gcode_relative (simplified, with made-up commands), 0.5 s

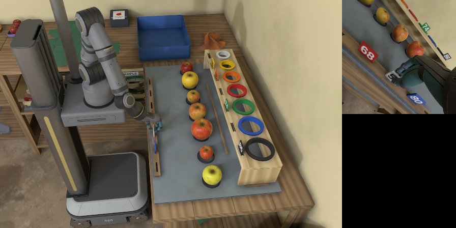R 299 -202 49, 0 0 -100, 100 0 0, 1, tips 13 31 104, 18 44 105, 3 45 105. Base. Camera 279 -1105 1028, 7 71 -70, 99 -10 0

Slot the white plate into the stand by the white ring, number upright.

G91 G1 X30.3 Y30.3 Z33.5 A0.1 B0.7 C2.1 S0.0
M100 (middle) 0.2 -1.1 0.5
